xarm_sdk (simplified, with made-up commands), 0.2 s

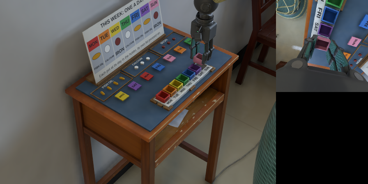R 605 -209 872, 0 0 -100, 100 6 0, 39. Camera -177 977 1929, 51 -55 -66, -74 -68 -1
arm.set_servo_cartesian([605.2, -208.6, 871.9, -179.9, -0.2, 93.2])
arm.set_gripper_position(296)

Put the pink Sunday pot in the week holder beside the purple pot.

arm.set_servo_cartesian([604.1, -211.0, 870.6, -179.9, 0.0, 93.2])
arm.set_gripper_position(238)
